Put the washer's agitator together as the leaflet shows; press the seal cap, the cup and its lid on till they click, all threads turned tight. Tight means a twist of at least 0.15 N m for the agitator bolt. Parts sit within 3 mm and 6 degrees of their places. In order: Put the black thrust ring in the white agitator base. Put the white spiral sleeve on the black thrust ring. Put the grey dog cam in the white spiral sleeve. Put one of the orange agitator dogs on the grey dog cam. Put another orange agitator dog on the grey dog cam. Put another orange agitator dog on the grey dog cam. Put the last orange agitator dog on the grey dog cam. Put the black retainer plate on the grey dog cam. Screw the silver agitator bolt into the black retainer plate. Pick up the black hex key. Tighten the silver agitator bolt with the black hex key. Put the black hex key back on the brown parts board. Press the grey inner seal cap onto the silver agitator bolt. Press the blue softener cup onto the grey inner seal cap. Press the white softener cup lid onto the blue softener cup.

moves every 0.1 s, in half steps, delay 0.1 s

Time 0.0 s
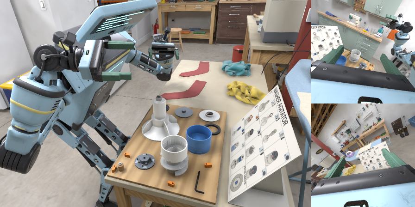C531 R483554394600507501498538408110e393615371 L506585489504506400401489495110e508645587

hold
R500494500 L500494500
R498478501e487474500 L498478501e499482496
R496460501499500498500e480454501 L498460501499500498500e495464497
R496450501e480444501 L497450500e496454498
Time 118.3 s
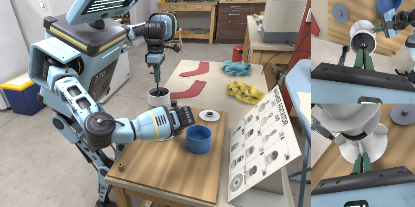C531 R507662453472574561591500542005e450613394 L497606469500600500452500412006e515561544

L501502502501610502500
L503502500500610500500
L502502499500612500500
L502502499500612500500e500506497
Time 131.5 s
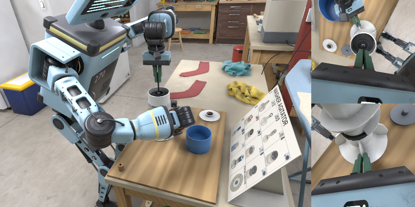C531 R507662453472574561591500542005e450613394 L497606469500600500408500540006e513553545

L502504499500614500500
L502504499500614500500
L499504498500614500500
L499504498500614500500e503514497
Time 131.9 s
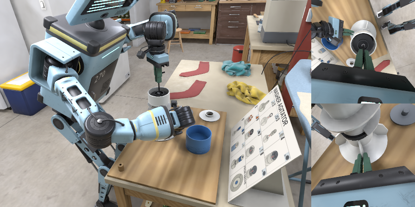C531 R507662453472574561591500542005e450613394 L498606469500600500472500596006e515558544

L499506498500614500500
L499506498501614502500
L499506498501616502500
L499506498500616500500
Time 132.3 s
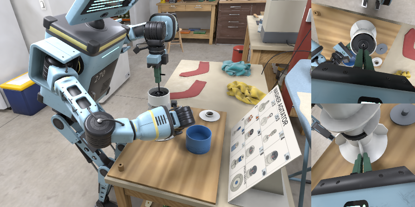C531 R507662453472574561591500542005e450613394 L497606469500600500555500583006e515562543

L497506500500614500500
L497506500500614500500
L497504500501606502500
L497498500501566502500
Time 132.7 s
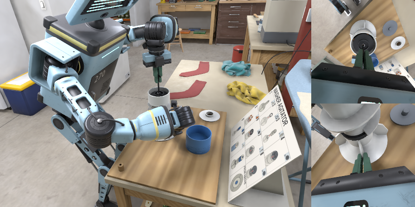C531 R507662453472574561591500542005e450613394 L497606469500600500599500512006e516565543

L497490500500516500500
L500490500500456500500e498484504
L502494499500408500500e497480503
L502498499500388500500
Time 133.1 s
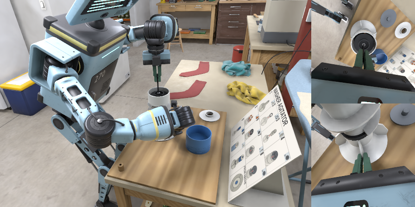C531 R507662453472574561591500542005e450613394 L497605469500600500598500518006e515563543

L501500502500386500500
L501500502500386500500
L503500500500386500500e496478508
L501500502500384500500
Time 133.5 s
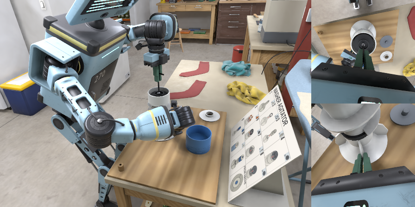C531 R507662453472574561591500542005e450613394 L497605469500600500550500587006e514559543

L500498500499384498500
L500498500499386498500
L501500502498386501500
L500500503498386501500e496480508
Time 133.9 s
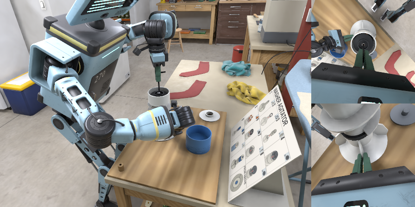C531 R507662453472574561591500542005e450613394 L497604469500600500465500594006e514556545

L498500501500386500500
L498500501500386500500
L500500500500384500500e491474505
L501498502500384500500
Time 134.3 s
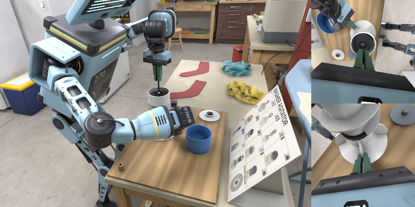C531 R507662453472574561591500542005e450613394 L497605469500600500406500533006e512550545

L498498501500386500500
L497498500500386500500e487470503
L499500498500386500500
L499500498499386498500
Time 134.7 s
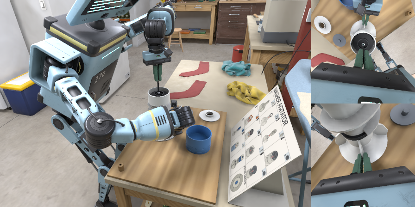C531 R507662453472574561591500542005e450613394 L497604469500600500415500448006e509544546

L499500498499386498500
L499498498498386501500e480466498
L499498498498388501500
L499498498500398500500
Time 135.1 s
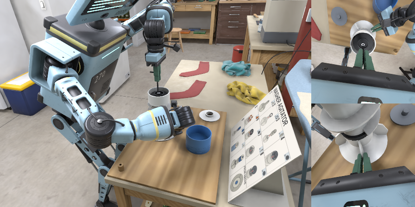C531 R507662453472574561591500542005e450613394 L497604469500600500485500401006e505537545

L499500498500412500500
L502500499500436500500
L500500500500462500500
L500500500500484500500
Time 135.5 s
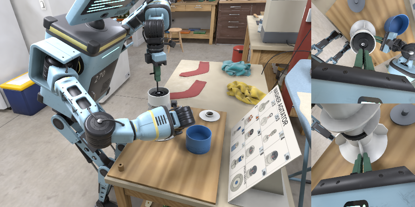C531 R507662453472574561591500542005e450613394 L497605469501600500542500409006e502533545

L500500500500496500500
L500502500
L500504500
L500510500
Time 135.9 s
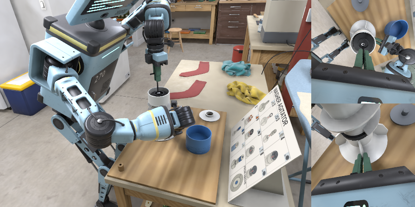C531 R507662453472574561591500542005e450613394 L497605469501600500546500411006e502533544

L500512500
L500508500
hold
hold
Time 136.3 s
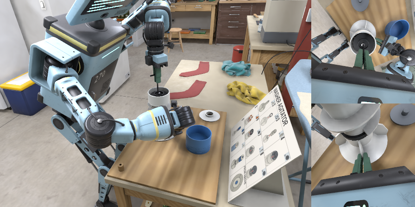C531 R507662453472574561591500542005e450613394 L497606469501600500546500411006e503534544

L500502500500542500500
L501502502500584500500
L501502502501600502500e519526505
L500504503502600499500
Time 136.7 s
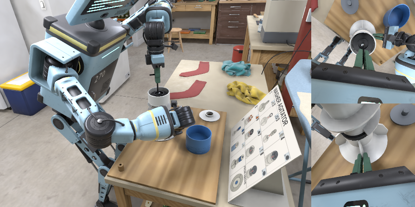C531 R507662453472574561591500542005e450613394 L497606469500600500497500400006e506538545

L501504502502600499500
L501504502500600500500
L501504502500600500500
L501504502500600500500
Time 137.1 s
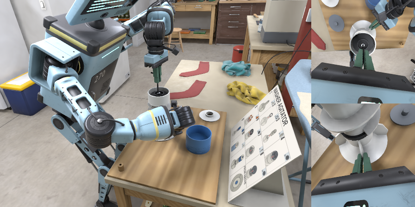C531 R507662453472574561591500542005e450613394 L497606469500600499429500430006e509544546

L501504502502600499500
L503504500502600499500e510524500
L503504500501602502500
L503504500501602502500
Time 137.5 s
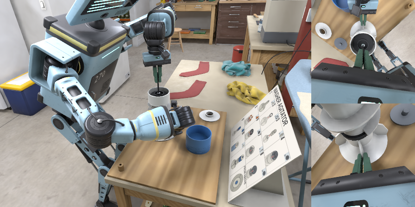C531 R507662453472574561591500542005e450613394 L497606469500600500400500500006e512550546

L502506499500600500500e507518499
L502506499500600500500
L502506499500600500500
L502506499500600500500
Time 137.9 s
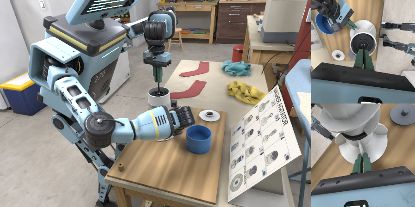C531 R507662453472574561591500542005e450613394 L497606469500600500428500569006e513554545

L500506497500600500500
L500506497500596500500
L499506498500572500500
L499506498498548501500
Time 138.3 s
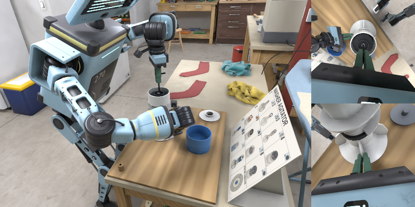C531 R507662453472574561591500542005e450613394 L498606469500600500487500599006e514558544

L499506498498536501500
L499506498501534502500
L499506498501534502500
L499506498500534500500
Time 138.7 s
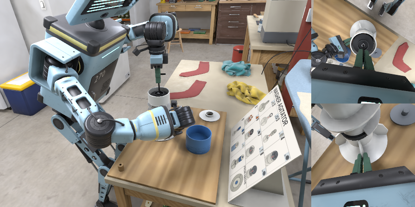C531 R507662453472574561591500542005e450613394 L498606469500600500514500599006e515559544

L499506498498534501500
L499506498498534501500e500500500
L499506498500532500500
L499506498500532500500
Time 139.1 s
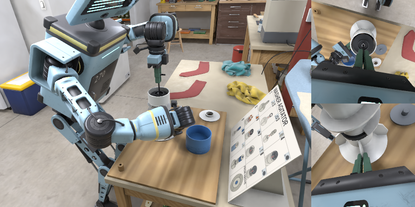C531 R507662453472574561591500542005e450613394 L497606469500600500539500592006e515559544

L499506498501534502500
L499506498501534502500
L499506498500534500500
L499506498498534501500
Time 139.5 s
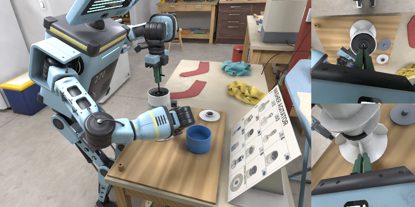C531 R507662453472574561591500542005e450613394 L497606469500600500561499579006e515561543

L499506498498534501500
L499506498500534500500
L499506498500534500500
L499506498500534500500
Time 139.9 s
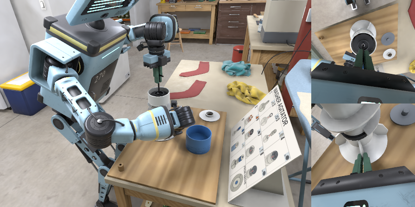C531 R507662453472574561591500542005e450613394 L497606469500600500580500561006e515562543

L499506498500534500500
L497506500500534500500
L497506500500532500500
L499506498500534503500
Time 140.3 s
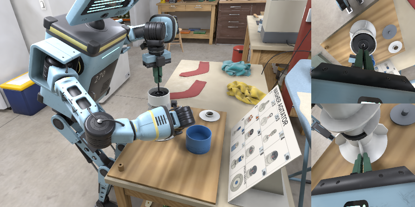C531 R507662453472574561591500542005e450613394 L497606469501600500592499539006e515563543

L499506498500534503500
L497506500500534500500
L497506500500534500500
L497506500501534502500
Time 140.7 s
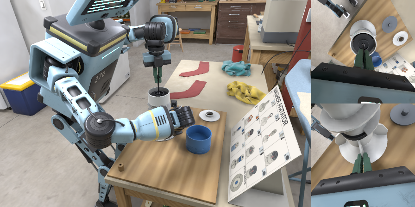C531 R507662453472574561591500542005e450613394 L497606469501600500599499513006e515564543

L499506498501532502500
L497506500500530500500
L498506501500518500500
hold
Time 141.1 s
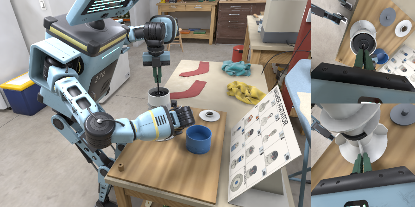C531 R507662453472574561591500542005e450613394 L497606469501600500600499493006e515565543

hold
L499498498
L499490498501492502500
L500490500498450501500
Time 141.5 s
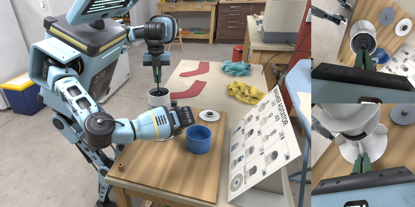C531 R507662453472574561591500542005e450613394 L497605469500600500600500500006e515564542

L501496502498408501500e498480504
L503498500500390500500
L502498499500386500500
L500500500500384500500
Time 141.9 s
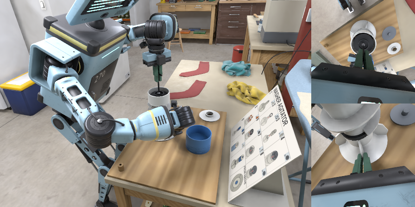C531 R507662453472574561591500542005e450613394 L497605469500600500575500567006e515561543

L501500502500384500500
L501500502500386500500
L501500502500386500500e496478508
L501498502500386500500
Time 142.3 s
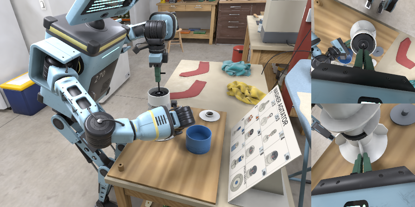C531 R507662453472574561591500542005e450613394 L498605469500600501496499600006e514557544

L500498500499386498500
L498500501499386498500
L500500503498386501500e494474508
L500500503498384501500
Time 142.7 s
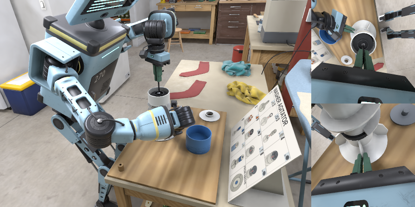C531 R507662453472574561591500542005e450613394 L497605469500600500415500552006e513552545

L500500500500384500500
L500498500500386500500
L498498501500386500500
L498500501500386500500e486468501
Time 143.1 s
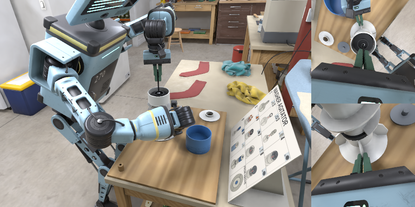C531 R507662453472574561591500542005e450613394 L497605470500600500403500478006e511547546

L499500498500386500500
L499498498500386500500
L499500498500386500500
L499500498500386500500e477466498
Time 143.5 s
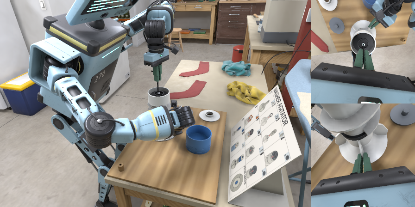C531 R507662453472574561591500542005e450613394 L497605469500600500455500411006e507540546

L499498498500386500500
L499498498499396498500
L499498498499414498500
L500500500498438501500
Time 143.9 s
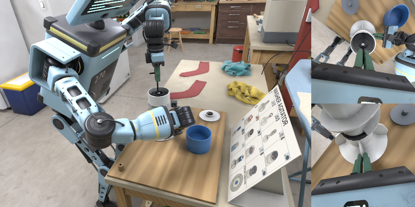C531 R507662453472574561591500543005e450613394 L497605469501600500530500405006e502533545

L502500499498462501500
L500500500500482500500
hold
L500502500
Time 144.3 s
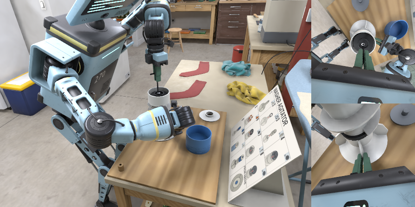C531 R507662453472574561591500543005e450613394 L497605469500600500547500412006e501532545

L500506500
L500510500
L500512500
hold
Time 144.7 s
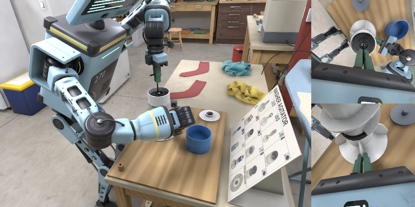C531 R507662453472574561591500543005e450613394 L497607469500600500547500412006e502533544

hold
L500502500500514500500
L500502500500530500500
L500502500500534500500
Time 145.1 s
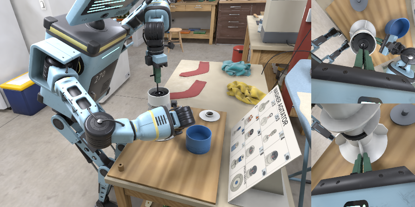C531 R507662453472574561591500543005e450613394 L497607469500600500537500407006e503534544

L500502500500534500500
L501502502500534500500
L501502502502534499500
L500502500502534499500
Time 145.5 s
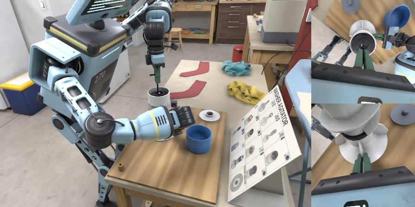C531 R507662453472574561591500543005e450613394 L497607469500600500512500401006e504536545

L500502500500534500500
L500502500501534502500
L500502500500534500500
L500502500500534500500
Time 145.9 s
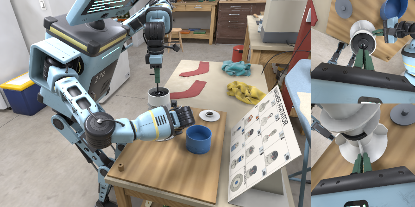C531 R507662453472574561591500543005e450613394 L497607469500600500486500401006e506538545

L501502502500534500500
L501502502500534500500
L501502502500534500500e503504500
L500502500502534499500
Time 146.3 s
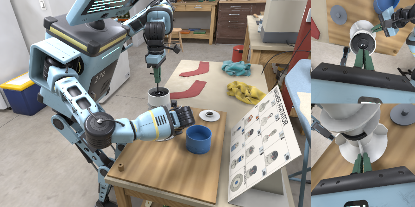C531 R507662453472574561591500543005e450613394 L497607469500600499461499408006e507540546

L500502500502534499500
L500504500500534500500
L501504502500534500500
L501504502500534500500
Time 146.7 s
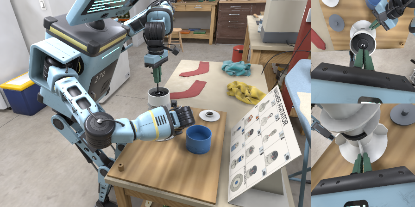C531 R507662453472574561591500542005e450613394 L497606469500600500438500421006e508542546

L501504502500534500500
L500504500500534500500
L500504500502534499500
L500504500502534499500
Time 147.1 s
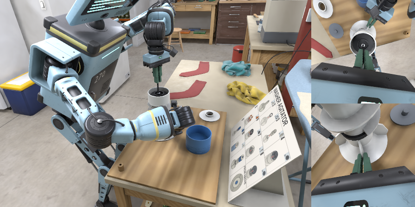C531 R507662453472574561591500542005e450613394 L497606469500600500420500440006e509544546

L501504502500532500500
L501504502500532500500
L501504502500534500500
L500504500501534502500
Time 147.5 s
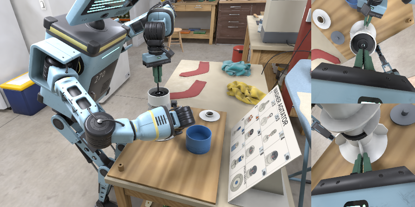C531 R507662453472574561591500542005e450613394 L497606470500600499407500462006e511546546

L500504500501534502500
L500504500500534500500
L500504500500534500500
L500504500500534500500
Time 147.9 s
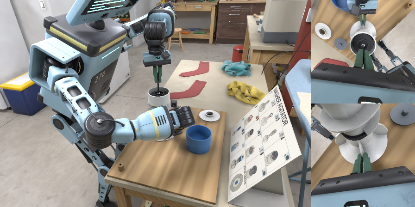C531 R507662453472574561591500542005e450613394 L497606469500600500401500487006e511548546

L502504499500534500500
L502504499500534500500e502504499
L500504500500534500500
L500504500500532500500
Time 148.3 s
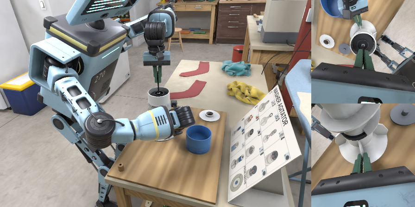C531 R507662453472574561591500542005e450613394 L497606469500600500401500514006e512549546

L500504500500532500500
L502504499500534500500
L502504499500534500500
L502504499500534500500
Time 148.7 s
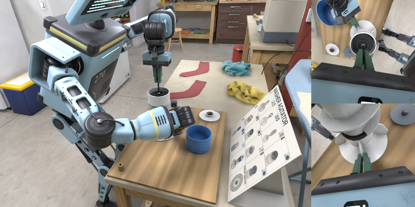C531 R507662453472574561591500542005e450613394 L497606469500600500408500538006e513551545

L502504499500534500500
L502504499500534500500
L502504499500534500500
L502504499500532500500
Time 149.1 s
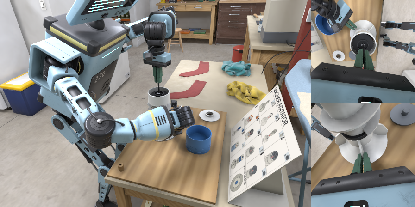C531 R507662453472574561591500542005e450613394 L497606469500600500421500561006e513553545

L502504499500532500500
L500504500500534500500
L500504500500534500500
L500504500500534500500
